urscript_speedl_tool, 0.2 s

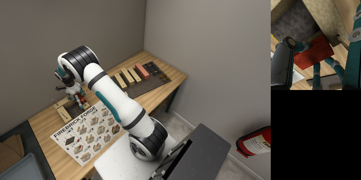R -436 780 531, 1 100 0, 70 -1 72, 45, tips 0 -32 146, 110 -36 132, 16 26 146, -15 25 145, -107 -35 134. Base. Camera 900, 0 80 61, 100 0 0

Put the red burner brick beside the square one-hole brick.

speedl(in_tool([0.001, 0.002, 0.066, 0.00, 0.00, 0.00]), a=5)
rq_move(206)
set_thumb([0.000, 0.000, 0.000])
set_index([0.000, 0.000, 0.000])
set_middle([0.000, 0.000, 0.000])
set_ring([0.000, 0.000, 0.000])
set_little([0.000, 0.000, 0.000])
set_base([0.000, 0.000, 0.00])
